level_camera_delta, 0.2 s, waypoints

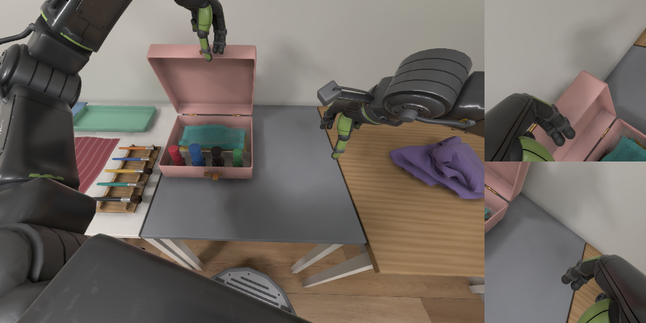R 215 315 320, 0 100 1, 8 -1 100, 84, tips 15 -2 124, 24 96 125, 6 96 125, -10 40 66, -21 39 60. L -71 187 494, 2 100 -1, -38 -1 -93, 32, tips 15 -23 124, 23 -70 126, 6 -70 125, -10 -40 66, -21 -39 60. Base. Head 19 52. Camera 534, 0 78 62, 100 0 0

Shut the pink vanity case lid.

R504509493500499500501t500499501i500500500m500500500r500500500l500500500 L482480555501481501501t500500500i500500500m500500500r500500499l500500500 B500500500 E499500
